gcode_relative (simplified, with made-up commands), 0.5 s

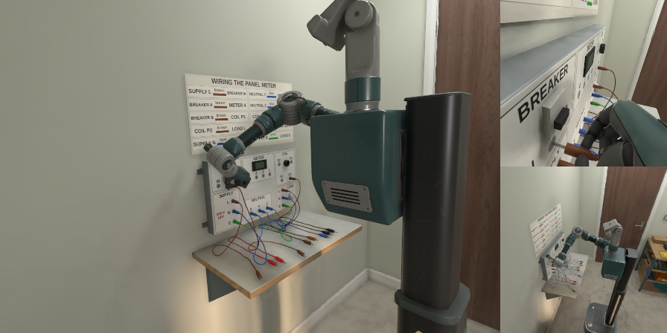R 577 -4 240, 53 -14 -83, -2 -99 15, 1, tips 18 35 106, 18 56 108, 6 45 62, -10 44 56, -22 42 50. Base. Camera -235 580 474, 76 -63 -15, -64 -76 -6

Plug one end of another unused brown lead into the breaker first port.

G91 G1 X11.5 Y1.3 Z2.7 A0.0 B-4.0 C0.5 S0.0
